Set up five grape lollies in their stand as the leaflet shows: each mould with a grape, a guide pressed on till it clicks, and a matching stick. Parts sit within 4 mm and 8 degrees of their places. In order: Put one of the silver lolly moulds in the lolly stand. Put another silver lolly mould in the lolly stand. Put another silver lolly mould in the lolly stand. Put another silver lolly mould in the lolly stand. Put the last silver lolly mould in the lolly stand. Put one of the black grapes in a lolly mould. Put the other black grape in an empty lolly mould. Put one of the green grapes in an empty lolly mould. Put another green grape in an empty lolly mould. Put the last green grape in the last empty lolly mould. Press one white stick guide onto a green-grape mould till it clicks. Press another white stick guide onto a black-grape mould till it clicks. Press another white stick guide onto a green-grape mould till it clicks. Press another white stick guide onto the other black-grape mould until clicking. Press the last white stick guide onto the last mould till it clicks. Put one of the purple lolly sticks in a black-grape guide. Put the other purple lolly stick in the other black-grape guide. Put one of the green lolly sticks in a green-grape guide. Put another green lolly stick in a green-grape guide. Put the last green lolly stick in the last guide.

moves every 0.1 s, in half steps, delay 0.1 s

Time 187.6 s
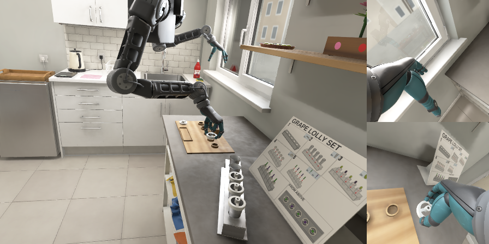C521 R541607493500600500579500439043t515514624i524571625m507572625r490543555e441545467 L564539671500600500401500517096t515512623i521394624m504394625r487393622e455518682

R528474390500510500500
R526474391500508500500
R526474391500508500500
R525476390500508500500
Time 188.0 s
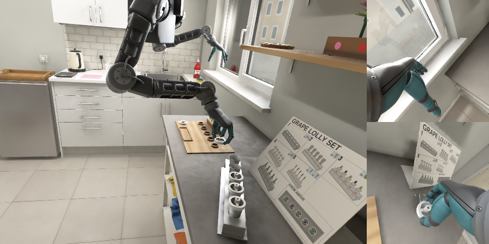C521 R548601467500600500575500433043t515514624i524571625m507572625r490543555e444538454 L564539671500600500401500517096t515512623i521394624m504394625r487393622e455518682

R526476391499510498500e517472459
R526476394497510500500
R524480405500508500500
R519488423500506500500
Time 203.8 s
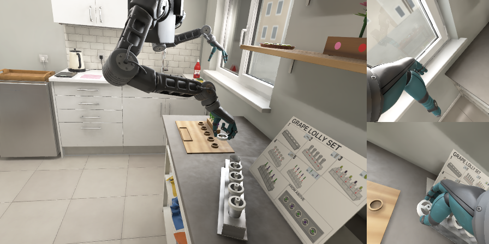C521 R550600477500600501598500483043t515517624i524575625m506576625r490542556e447528440 L564539671500600500401500517096t515512623i521394624m504394625r487393622e455518682

R536478399498528501500
R534482410499526498500
R527492427500522500500
R517508454500514500500
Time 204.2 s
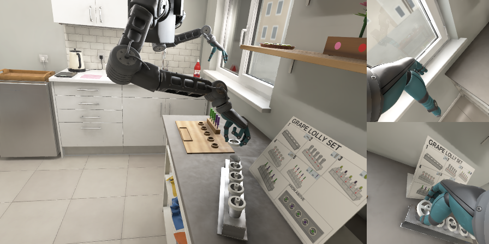C521 R558596457500600500593500463043t515517624i524575625m506576625r490542556e450525437 L564539671500600500401500517096t515512623i521394624m504394625r487393622e455518682

R512518475
R503516490499502498500
hold
hold
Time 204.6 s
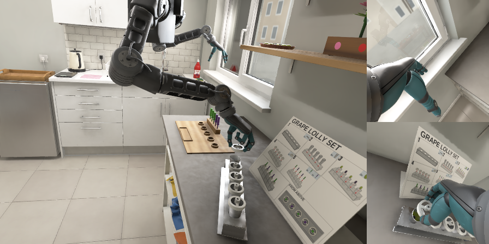C521 R560598452500600500591500459043t515517624i524575625m506576625r490542556e452527438 L564539671500600500401500517096t515512623i521394624m504394625r487393622e455518682

hold
hold
R501506504493502505500t503532491i498484496m500484495r500501500
R501514509487502509500t504535489i498482496m500482494
R504524512482500510500t504537489i497481496m500481494
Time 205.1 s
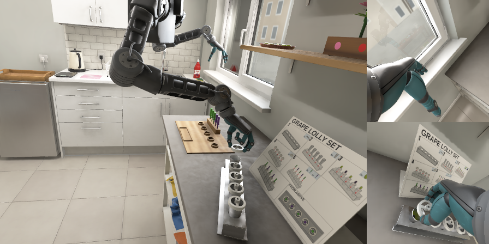C521 R560600453497600496591501458042t515518624i524575625m506576625r490543556e454529440 L564539671500600500401500517096t515512623i521394624m504394625r487393622e455518682

R501530509482500510500
R500532507487500506500t503536488
R501530504492502503500t503532491i498484496m499484495
R498524501
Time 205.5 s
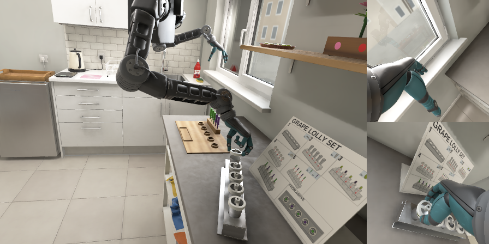C521 R560606454492599486591501458042t516518624i523575626m506575625r490543556e457533444 L564539671500600500401500517096t515512623i521394624m504394625r487393622e455518682

R499516498500500500500
R497510492t501529493i499485497m500486496
R495506489t501527493i499486497m500487496
R495504489508500497500
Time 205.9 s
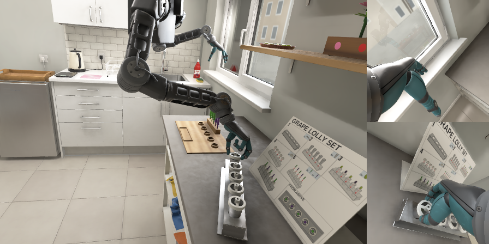C521 R559609453492599486591501458042t516517625i523574625m506575625r490543556e457534445 L564539671500600500401500517096t515512623i521394624m504394625r487393622e455518682

R497504492515500494500e490484485
R499504496519500492500e489484484
R499504498518500490500
R498504501514500492500
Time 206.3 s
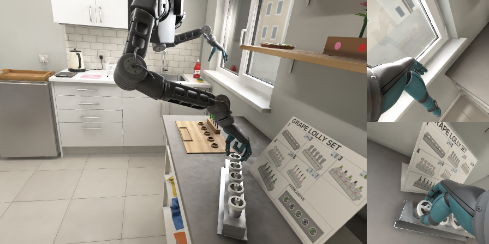C521 R559609452497600496591501458042t516517624i523574625m506575625r490543556e455531442 L564539671500600500401500517096t515512623i521394624m504394625r487393622e455518682

R500504500509500496500
hold
Rt500527493
hold
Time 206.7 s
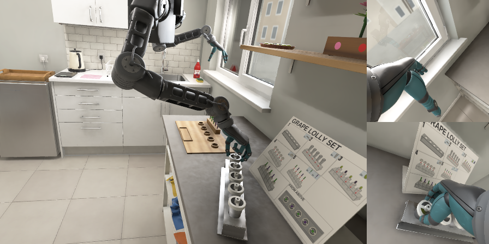C521 R559610452500600502591501458042t516517624i523574625m506575625r490543556e453530441 L564539671500600500401500517096t515512623i521394624m504394625r487393622e455518682

hold
R498504501
R498510501
R498514501t501529493m500486496
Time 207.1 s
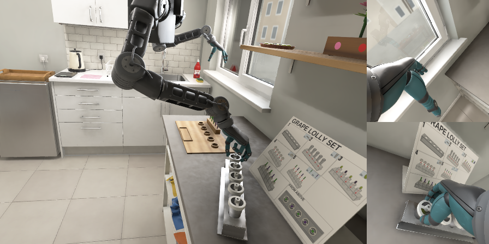C521 R559610452500600502591501458042t515517624i523574625m506575625r490543556e453530442 L564539671500600500401500517096t515512623i521394624m504394625r487393622e455518682

R498516501t502532491i499484496m500484495
R497516502t502536489i498483496m500483495
R496516501t503538488i498482496
hold
hold
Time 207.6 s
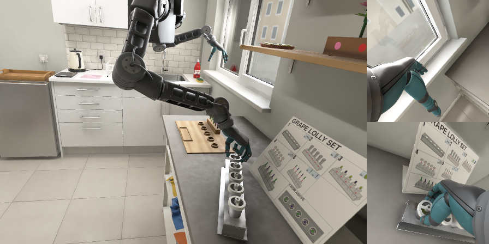C521 R559611452500600502591501458042t514517624i524574625m506574625r490543556e454531442 L564539671500600500401500517096t515512623i521394624m504394625r487393622e455518682

hold
R498504501t501520496i499491498m500491498
R497508502t500501500i500499500m500499500
R496508501t500498500i500502500m500502500
R496504501t500496500i500504500m500504500
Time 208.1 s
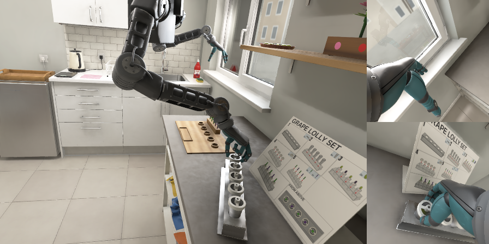C521 R559611452500600502591501458045t514515624i524574625m506575625r490543556e454531442 L564539671500600500401500517096t515512623i521394624m504394625r487393622e455518682

R498500501t500493500i500508500m500508500r500499502
R501494502t501495500i500508500m500507500r500499505
R501478502t501498500i500504500m500503500r500499505
R499466506500498500500t501501500r500499506
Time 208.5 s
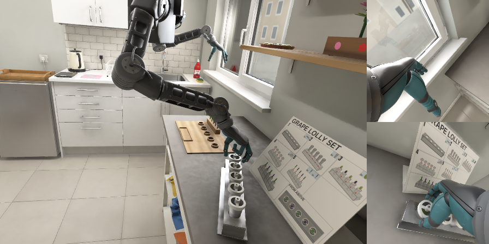C521 R559609452499600502591501458059t515509624i524583625m506583625r490542560e453530441 L564539671500600500401500517096t515512623i521394624m504394625r487393622e455518682

R499462520500494500500r500499505
R499468540500488500500t500501500r500499504
R499478569500480500500
R500488590500474500500
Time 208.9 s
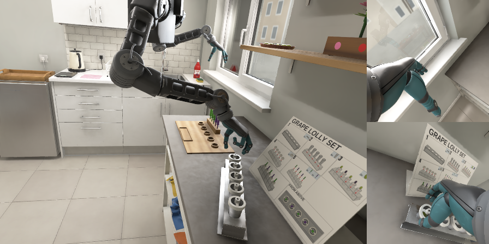C521 R559603458500600502593501464058t515510624i524583625m506583625r490541566e452529440 L564539671500600500401500517096t515512623i521394624m504394625r487393622e455518682

R500492605500472500500
R499494610500470500500
R499492610499468498500e520518518
R499494610499468498500e524518517
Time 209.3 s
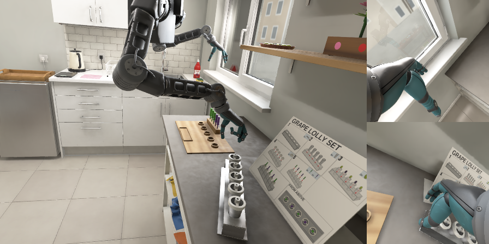C521 R558601483500600501599501487058t515510624i524583625m506583625r490541566e455533444 L564539671500600500401500517096t515512623i521394624m504394625r487393622e455518682

R498494609500468500500e526522523
R498494609500468500500e528526529
R499492610500470500500e532526531
R499492610500470500500
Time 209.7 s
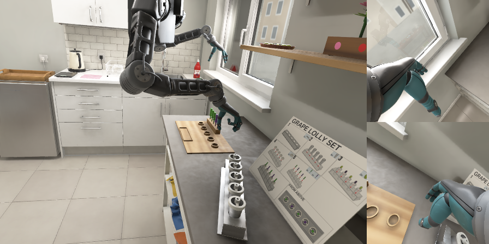C521 R558600503500600500600500507058t515510624i524583625m506583625r490541566e460537448 L564539671500600500401500517096t515512623i521394624m504394625r487393622e455518682

R498492609500468500500
R498494609500468500500
R500494608500470500500
R499492610500470500500
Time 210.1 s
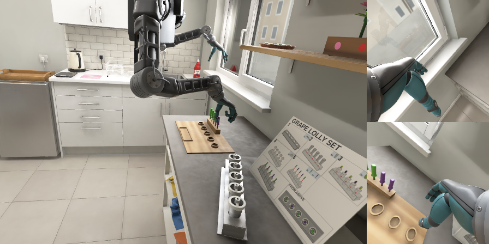C521 R558598526500600500596500530058t515510624i524583625m506583625r490541566e467542456 L564539671500600500401500517096t515512623i521394624m504394625r487393622e455518682

R498492609500468500500
R499494606500470500500
R499498593500474500500
R499502579501478502500
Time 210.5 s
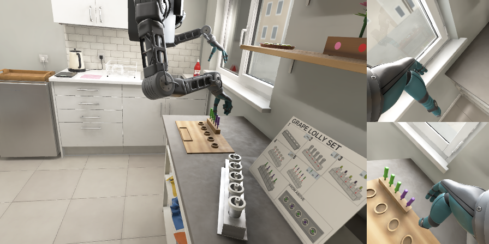C521 R558597551500600499586500552058t515510624i524583625m506583625r490541566e478547469 L564539671500600500401500517096t515512623i521394624m504394625r487393622e455518682

R500512552501484502500
R501520526500492500500
R499518508
hold
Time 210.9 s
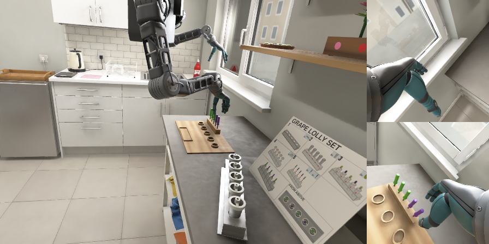C521 R557600559500600499582501558058t515510624i524583625m506583625r490541566e482548474 L564539671500600500401500517096t515512623i521394624m504394625r487393622e455518682

hold
hold
hold
R502508499t500505500i500495500m500495500
R502516499
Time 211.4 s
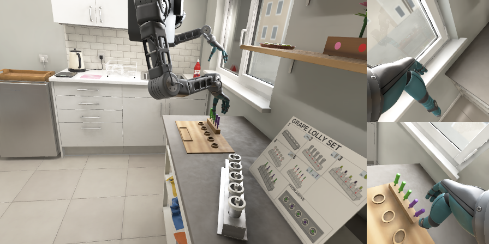C521 R557600559500600499582500558057t515510624i524583625m506582625r490541566e481548474 L564539671500600500401500517096t515512623i521394624m504394625r487393622e455518682

R502528499502500499500t500505500i500495500m500495500
R502536499t500504500i500495500m500495500
R502540499t500504500i500495500m500495500
R501536502t500504500i500495500m501495500
